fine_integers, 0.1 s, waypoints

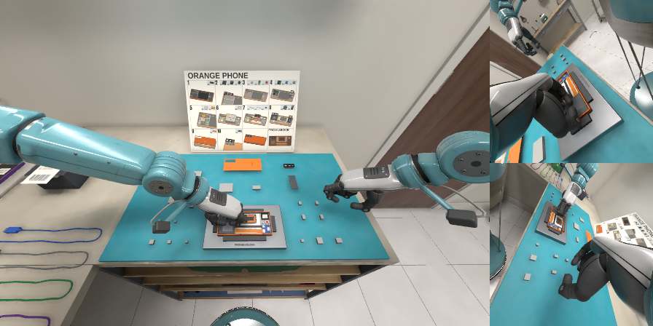R 384 -244 96, 0 0 -100, 42 91 0, 13, tips 18 27 106, 17 67 108, 6 43 74. L 364 45 27, 0 -1 -100, -2 100 -1, 0, tips 17 -36 104, 19 -57 105, 6 -43 74. Base. Head 0 46. Camera 166 0 467, 70 0 -72, 0 -100 0
38370,-24361,9624,6710,30669,67,1288,1755,2703,10619,1721,6658,10814,613,4324,7414,36350,4481,2729,-241,31409,-167,0,1747,-3570,10447,1882,-5699,10525,636,-4349,7446,0,0,0,-1,8001

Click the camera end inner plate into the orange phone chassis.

38412,-24355,9592,6752,30685,55,1328,1671,2662,10705,1678,6654,10801,577,4260,7372,36348,4601,1738,-250,31445,-69,571,1756,-3215,10717,1732,-6338,10884,624,-4343,7486,33,34,-2,1,7999
